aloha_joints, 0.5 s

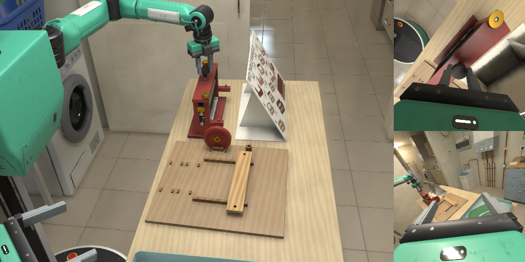R joints -6 46 51 125 -68 74 -21, 430 -426 446, 69 71 -16, 70 -70 -11, 110. L joints 80 81 -82 99 -92 88 140, 514 548 222, 0 0 -100, 85 53 0, 34. Torso joints 715. Base. Camera 737 -846 984, -15 79 -60, 99 14 -7
[1.400, 1.411, -1.436, 1.723, -1.605, 1.534, 2.444, 0.31, -0.105, 0.809, 0.887, 2.190, -1.187, 1.294, -0.365, 1.00, 0.715, 0.000, 0.000, 0.000]

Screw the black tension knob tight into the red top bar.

[1.378, 1.409, -1.444, 1.720, -1.613, 1.505, 2.444, 0.22, -0.105, 0.809, 0.887, 2.190, -1.187, 1.295, -0.365, 1.00, 0.715, 0.000, 0.000, 0.000]
